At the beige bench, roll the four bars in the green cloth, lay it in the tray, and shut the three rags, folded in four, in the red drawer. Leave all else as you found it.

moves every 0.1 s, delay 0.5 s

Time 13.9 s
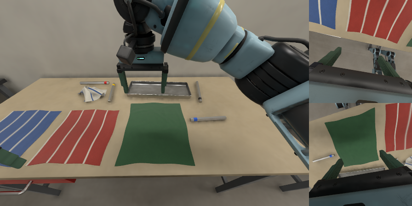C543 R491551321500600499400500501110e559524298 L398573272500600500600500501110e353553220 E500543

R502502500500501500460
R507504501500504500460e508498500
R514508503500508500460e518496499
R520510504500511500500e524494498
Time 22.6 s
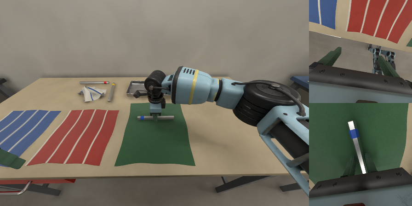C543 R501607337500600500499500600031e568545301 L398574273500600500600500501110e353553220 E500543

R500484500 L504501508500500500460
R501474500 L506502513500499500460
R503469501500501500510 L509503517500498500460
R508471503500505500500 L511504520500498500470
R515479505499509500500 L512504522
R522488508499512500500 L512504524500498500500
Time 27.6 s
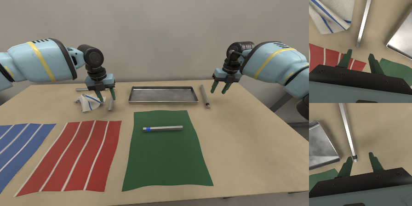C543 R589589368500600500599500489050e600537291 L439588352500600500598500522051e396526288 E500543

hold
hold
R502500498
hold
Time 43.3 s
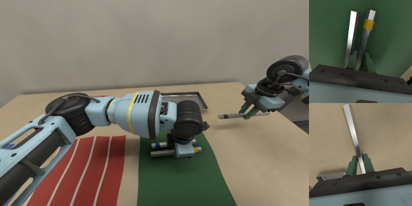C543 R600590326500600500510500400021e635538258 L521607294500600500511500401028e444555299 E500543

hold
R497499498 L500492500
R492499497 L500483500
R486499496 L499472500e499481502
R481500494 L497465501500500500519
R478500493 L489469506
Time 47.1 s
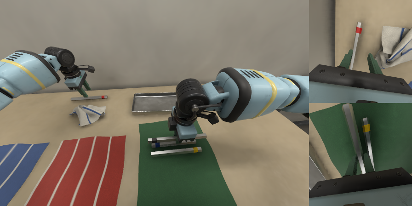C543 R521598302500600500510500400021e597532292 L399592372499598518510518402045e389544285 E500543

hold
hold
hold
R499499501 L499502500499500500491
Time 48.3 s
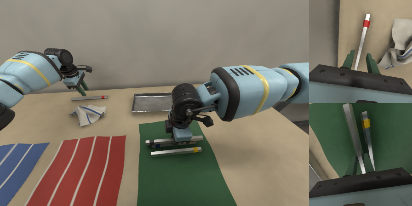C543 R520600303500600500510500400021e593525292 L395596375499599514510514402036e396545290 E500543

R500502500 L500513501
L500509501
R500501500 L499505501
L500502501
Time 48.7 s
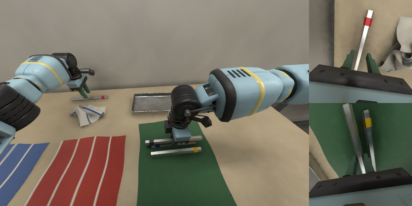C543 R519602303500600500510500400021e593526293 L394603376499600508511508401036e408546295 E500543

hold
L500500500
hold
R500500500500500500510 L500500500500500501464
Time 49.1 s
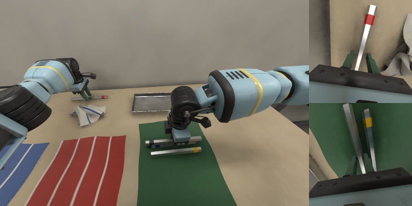C543 R520603303500600500510500400021e593527293 L394607376499600508511508401036e412548297 E500543

R500500500500500500506
L500500500500500500500
hold
hold
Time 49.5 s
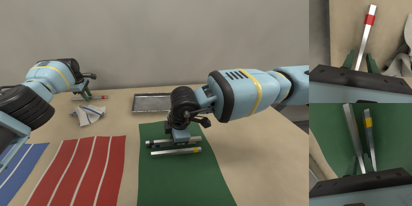C543 R520603303500600500510500400021e593526293 L394607376499600508511508401036e413548297 E500543

hold
R500493500 L501493498
R500484500 L501484496
R500474499 L500473493
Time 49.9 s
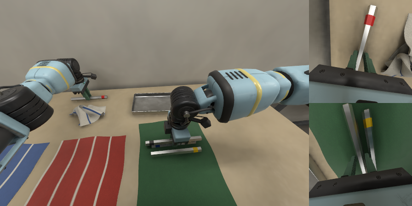C543 R520603303500600500510500400027e592526293 L394607376499600508511508401020e412548297 E500543

R501467499501500500513 L503464491
R505465502 L508463488
R511467505 L514468484
R522478511e519491487 L525481479e475494485
R533491516e527498485 L535492475499500499500e477498485
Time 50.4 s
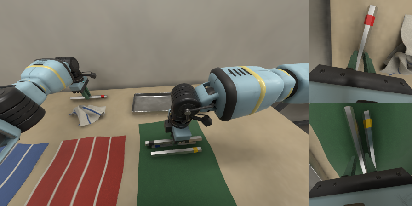C543 R520598303500600500510500400027e594523292 L394603375498600508511508401019e403546293 E500543

R540498518e530505484 L540499473
R542500519e530507483 L541501473
R542500520 L541500473
R542500520 L541501472
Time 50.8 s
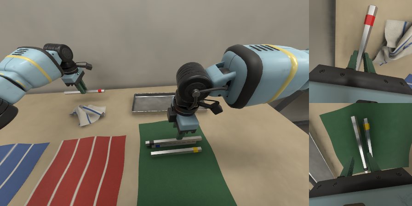C543 R523583305500600501510501400040e599517288 L399588369498600509511509401019e392542287 E500543

R542500520 L541500472
R541500519 L541501473
R536500517 L541501473
R529500514 L541500473e508499506
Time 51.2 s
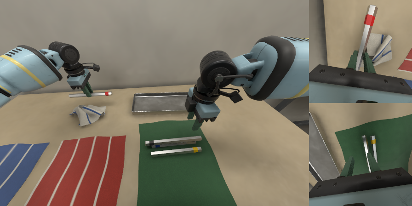C543 R541582313500600501510501400040e612520280 L416587358498600509511509401019e385543283 E500543

R521500509 L541500473e511498508
R513500506 L541500474e513500509
R506500503 L541500473e515501510
L541500473e517500511
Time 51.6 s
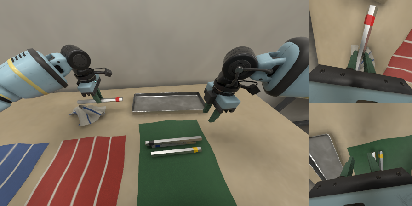C543 R559582321500600500510500400040e620524274 L434587346499600509511509401019e386545283 E500543

L540500473e518500511
L539499473e522500512
L540499473e524500512
L540500473e529500513
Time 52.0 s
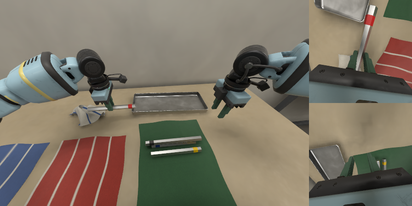C543 R567582325500600500510500400040e623525272 L452587334499600509511509401019e391545287 E500543

L540500474e529500512
L540500474e533499512
Re501497499 L540500473e535499511
L540500473e536499509
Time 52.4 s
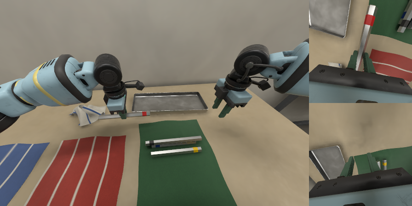C543 R567582325500600501510501400040e623525272 L470587322499600508511509401019e401545292 E500543

L540499473e538498507
L540501474e540499506
L539504477e538501504
L537508480e538504501
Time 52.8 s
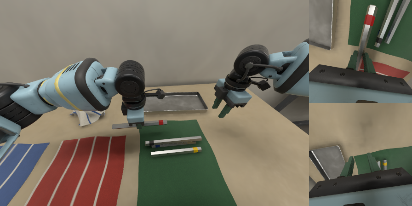C543 R567582325500600500510500400040e622524272 L488587310499600508511508401019e415544298 E500543

L531512488e531506499
L524518494e522508499
L516516498
L510509500
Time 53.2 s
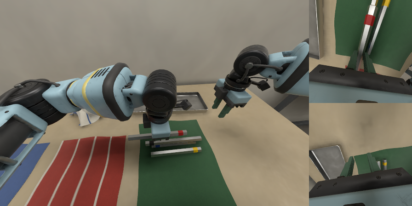C543 R567582325500600500510500400040e622524272 L506587299499600508511508401019e433544300 E500543

L505504500
L501502500
hold
hold
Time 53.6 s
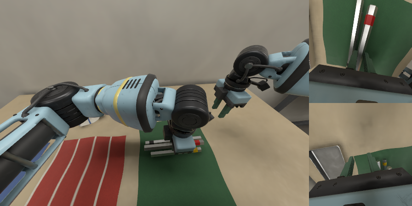C543 R567582325500600500510500400040e622524272 L519594294499600508511508401019e444547300 E500543

L500502500
L500506500
L500511500
L500513500
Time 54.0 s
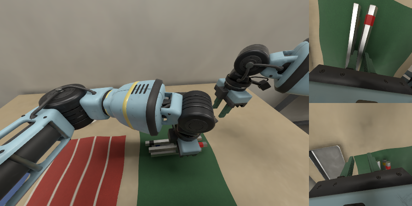C543 R567582325500600501510501400040e622524272 L521596294499600508511508401019e445548300 E500543

L500511500
L500507500
hold
hold
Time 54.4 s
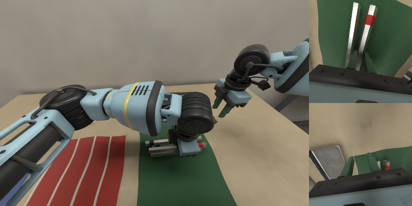C543 R567582325500600501510501400040e622524272 L521598294499600508511508401019e445550300 E500543

L499502500500500500500
hold
L500501500
L500501500500500500510
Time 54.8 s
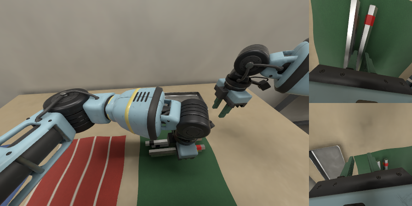C543 R567582325500600501510501400040e622524272 L521602294500600508511508401019e445551300 E500543

L500501500500500500508
hold
hold
hold
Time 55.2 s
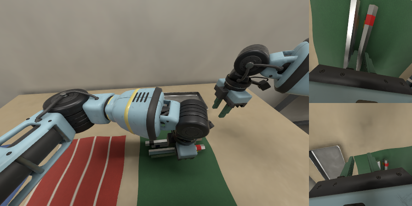C543 R567582325500600501510501400040e622524272 L520602294499600508511508401018e445551300 E500543

hold
L501497500
L501493500
L500489499
L500486499500500500540
L500487503498500500540
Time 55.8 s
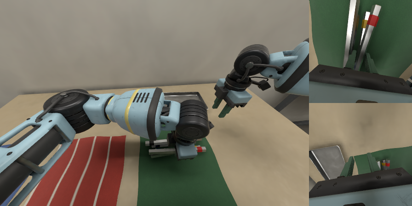C543 R567582325500600501510501400040e622524272 L520602294499600508511508401026e444552299 E500543

L500490507496500499540
L499494508496500499538
L499498508496501500500
L500499506497501500500
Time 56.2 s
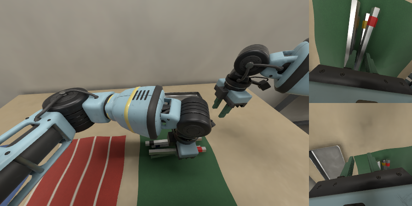C543 R567582325500600501510501400040e622524272 L521599294499600508511508401026e445549300 E500543

L500499504498500500500
hold
hold
hold
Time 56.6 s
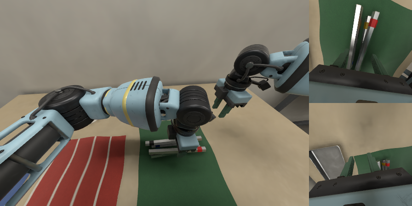C543 R567582325500600501510501400040e622524272 L520595296500600503511503401080e444549300 E500543

L500504500500500500494
L500509500
L500515500
L500520501
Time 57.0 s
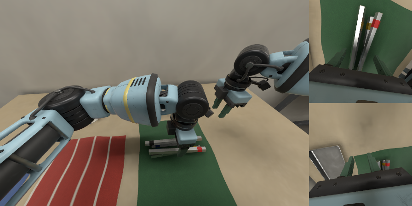C543 R567582325500600501510501400040e622524272 L520595298500600500510500401082e444549300 E500543

L500520501
L500517501e499506499
L500513500
L500508500
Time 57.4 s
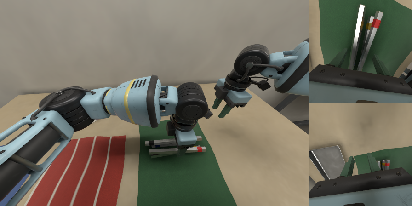C543 R567582325500600501510501400040e622524272 L520597298500600500510500401076e444551300 E500543

L500504500
hold
hold
hold
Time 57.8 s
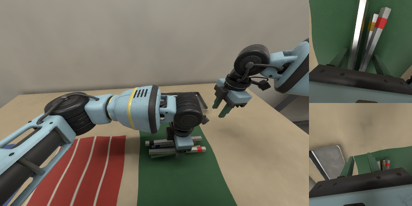C543 R567582325500600501510501400040e622524272 L520606298500600500510500401076e443555299 E500543

L500500500500500500490
hold
hold
hold
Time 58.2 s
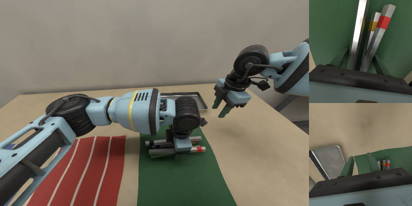C543 R567582325500600501510501400040e622524272 L520607298500600500510500401076e443555299 E500543

L500500500500500500494
hold
hold
hold
L500500500500500500496
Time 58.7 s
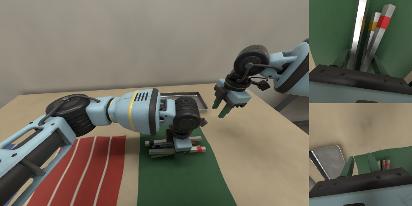C543 R567582325500600501510501400040e622524272 L520607298500600500510500401066e443555299 E500543

hold
hold
hold
L500500500500500500496
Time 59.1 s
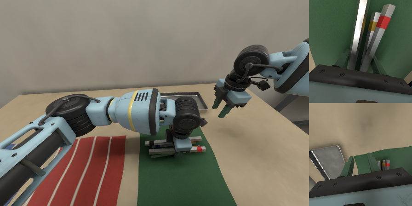C543 R567582325500600501510501400040e622524272 L520607298500600500510500401060e443555299 E500543

hold
hold
hold
L500500500500500500495
hold
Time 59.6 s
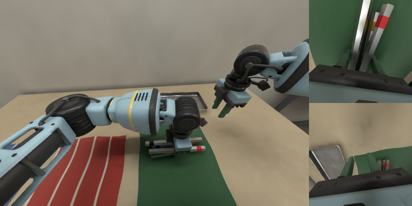C543 R567582325500600501510501400040e622524272 L520607298500600500510500401053e443555299 E500543

hold
hold
L500500500500500500497
hold
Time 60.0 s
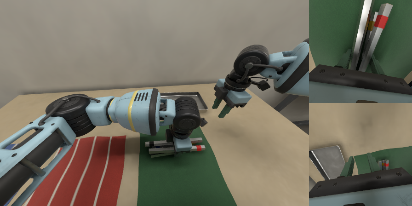C543 R567582325500600501510501400040e622524272 L520607298500600500511500401048e443555299 E500543

L500500500500500500497
hold
hold
hold
hold
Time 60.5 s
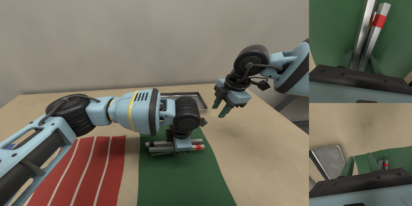C543 R567582325500600501510501400040e622524272 L520607298500600500511500401045e443555299 E500543

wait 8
L500500500500500500513
hold
hold
hold
hold
hold
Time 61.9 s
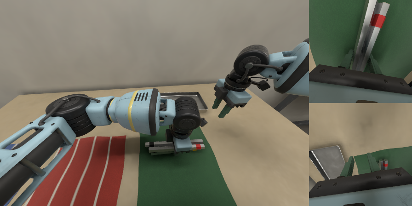C543 R567582325500600501510501400040e622524272 L520607298500600500511500401044e443555299 E500543

R500500501500498500504 L500496500
R500500502500494500500 L500491500
R499500503500490500500 L500485500
R499500504500487500500 L500480500
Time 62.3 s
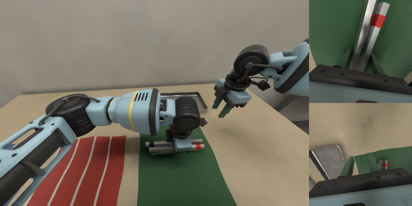C543 R567582325500600501510501400040e622524272 L520607298500600500511500401056e443555299 E500543

R499500505500485500500 L500477500
R499500506500484500500 L500476500500500500494
R500499506500483500500 L496477502
R500500505500483500500 L492480504
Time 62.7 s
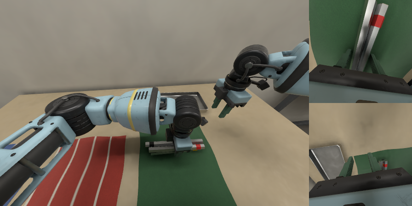C543 R567582326500600501516500401044e622525272 L520605298500600500511500401056e443554299 E500543

R499500506500483500500 L485486507
R499500506500483500500 L480491510
R499500506500483500500 L478493511e479494501
R499500505500484500500e496498503 L478493511e479494500
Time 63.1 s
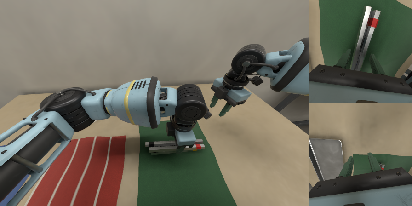C543 R567582328500600500538500408044e621525274 L520594299500600500511500401050e443549300 E500543

R500500504500486500500 L481494510e481496499
R500499504500488500500 L485495508
R500500503500492500500 L489498505
R500500502500495500500 L493498503
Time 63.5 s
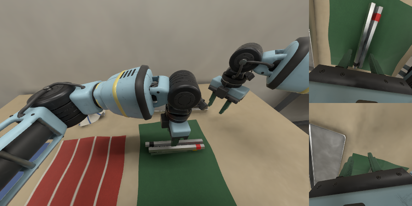C543 R567582331500600500561500421044e620526275 L513589302500600500511500401050e435546300 E500543

L497499502
hold
hold
L500500500
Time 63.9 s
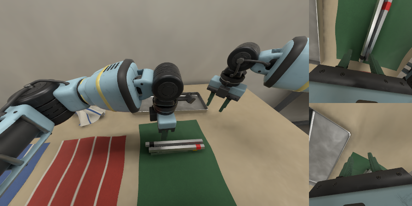C543 R567583333500600499576500435044e619526276 L505587306500600500511500401050e429545300 E500543

hold
B496496502
B490489505
B483482508
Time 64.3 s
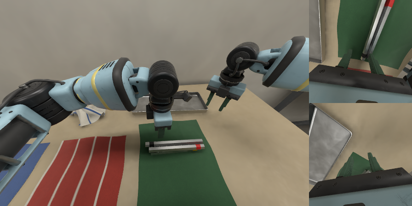C543 R566582333500600500578500437044e618526277 L504586307500600500510500401050e428545300 E500543

B477476510
B473472513
B470469515
B469467515
B469467514
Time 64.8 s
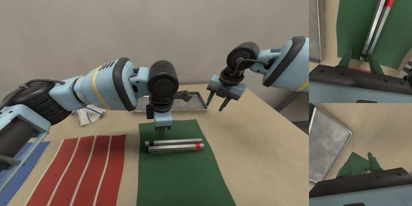C543 R567582333500600499578500437044e620526275 L504586307500600500511500401050e430545298 E500543

B471470514
B475474512
B480479510
B486485507
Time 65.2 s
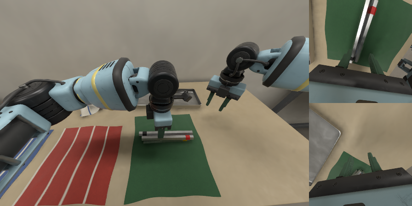C543 R567582333500600499578500437044e620526275 L504586307500600500510500401050e430545298 E500543

B493492504
hold
hold
hold
